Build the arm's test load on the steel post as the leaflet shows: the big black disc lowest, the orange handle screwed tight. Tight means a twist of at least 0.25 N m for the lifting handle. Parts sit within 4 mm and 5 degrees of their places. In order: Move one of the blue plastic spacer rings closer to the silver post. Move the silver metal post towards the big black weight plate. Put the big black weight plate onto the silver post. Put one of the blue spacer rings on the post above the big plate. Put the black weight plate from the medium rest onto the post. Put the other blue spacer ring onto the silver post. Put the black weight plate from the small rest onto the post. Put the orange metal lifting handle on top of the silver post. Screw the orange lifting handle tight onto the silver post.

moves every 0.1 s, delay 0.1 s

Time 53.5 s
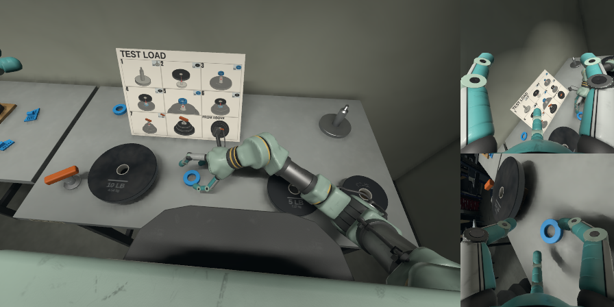C556 R471644331421560510560580492077t500453646i540523647m460523647e574626286 L430528312573507568568501427142t500582647i571459647m429459647e361587259 E505556

R491514500
R491514500500501500500
R492514500
R493512499
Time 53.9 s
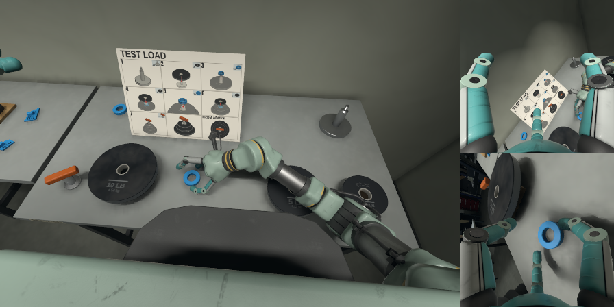C556 R468650331421560510559580492077t500453646i540523647m460523647e570628284 L430528312573507568568501427142t500582647i571459647m429459647e361587259 E505556

R495509500
R497504500
hold
R500501499
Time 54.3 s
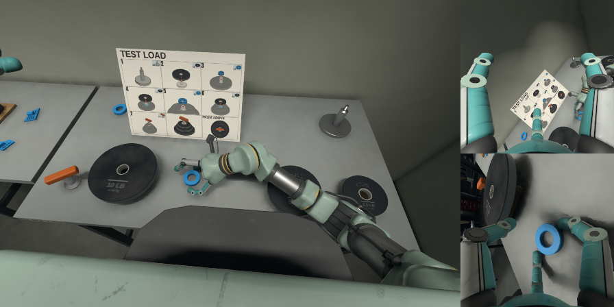C556 R466652331421560511559580492076t500453646i540522646m460522646e569628284 L430528312573507568568501427142t500582647i571459647m429459647e361587260 E505556

hold
Ri501503500m500502500
Rm500503500
Ri490496501m510496501
hold
Ri492497501m508497501
Ri497502501m503501501
